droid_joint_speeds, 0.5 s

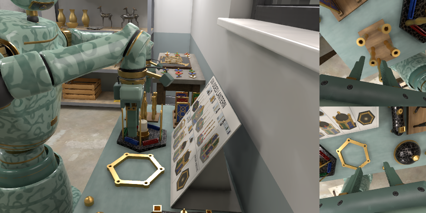R joints 113 59 -84 99 138 -125 82, 539 -333 221, 1 0 -100, 3 -100 0, 52. L joints 99 50 -85 111 123 -112 53, 509 228 127, 0 0 -100, -68 -73 0, 38. Torso joints 184. Base. Camera 622 -908 516, -3 92 -38, 100 4 3

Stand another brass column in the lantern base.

[0.00, 0.00, 0.00, 0.00, 0.00, 0.00, 0.00, 0.53, -0.12, -0.02, -0.01, -0.02, -0.16, 0.09, -0.05, 0.65, 0.000, 0.000, 0.000, 0.000]
